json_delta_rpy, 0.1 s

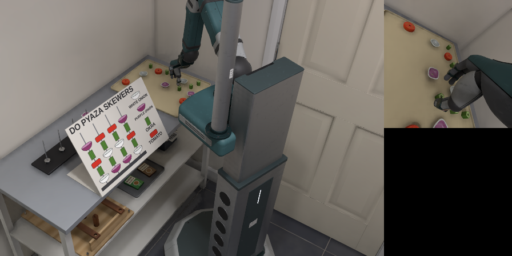R 548 -118 83, 0 0 -100, 96 -27 0, 46, tips 15 16 124, 21 78 126, 4 77 125. Base. Camera -851 987 1345, 56 -50 -66, -63 -78 5

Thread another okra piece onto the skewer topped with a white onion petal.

{"arm": {"position": {"x": 0.1, "y": -5.5, "z": -5.5}, "rotation": {"roll": 0.0, "pitch": 0.1, "yaw": -0.5}}}
